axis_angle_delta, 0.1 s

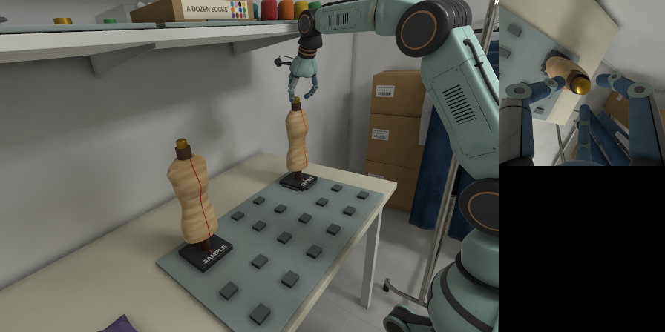R 591 -117 388, 40 -13 -91, 16 -96 21, 53, tips 0 -35 145, 31 13 145, -26 21 146. Base. Camera -63 650 569, 72 -55 -41, -64 -76 -10

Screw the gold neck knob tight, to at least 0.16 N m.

position: -2.3 0.3 2.6; rotation: -0.50 0.21 0.84 0.1; gripper: 6.0; thumb: 0.0 -0.2 0.1; index: 0.3 0.6 0.1; middle: -0.6 -0.1 0.1
base: 0.0 0.0 0.0
